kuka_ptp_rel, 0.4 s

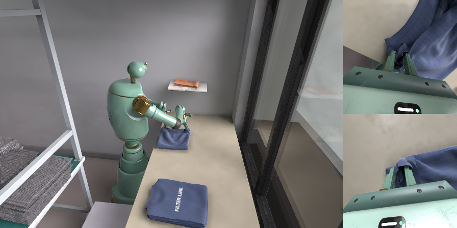R joints 57 10 -72 78 70 -119 -46, 519 -83 844, 26 -27 -93, -56 -83 9, 25. L joints 40 27 -66 115 76 -103 -80, 352 39 843, 7 -27 -96, -7 -96 26, 25. Torso joints 361. Base. Camera -289 -1525 1877, 36 81 -47, 91 -40 1

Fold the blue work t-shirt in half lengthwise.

R: PTP_REL {A1 1.24, A2 -2.51, A3 0.30, A4 -2.86, A5 -1.64, A6 3.21, A7 -2.41}
R: GRIP(28.6)
L: PTP_REL {A1 1.34, A2 1.64, A3 0.16, A4 1.49, A5 2.37, A6 -1.85, A7 1.18}
L: GRIP(28.9)
